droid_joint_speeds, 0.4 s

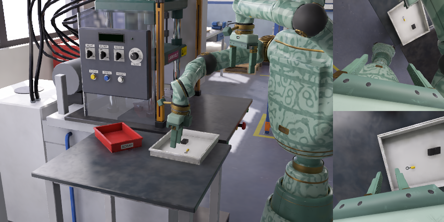R joints 89 6 -91 57 109 -102 -49, 597 -61 922, 8 -8 -99, -73 -68 0, 36. L joints 130 8 -89 98 -93 111 -125, 347 -33 1188, 0 0 -100, 0 -100 0, 110. Torso joints 327. Camera 1129 1093 1471, -37 -87 -32, -92 39 0

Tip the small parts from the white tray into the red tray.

[-0.08, -0.04, 0.01, -0.09, -0.10, 0.10, -0.08, 0.67, 0.00, 0.00, 0.00, 0.00, 0.00, 0.00, 0.00, 0.00, 0.000]
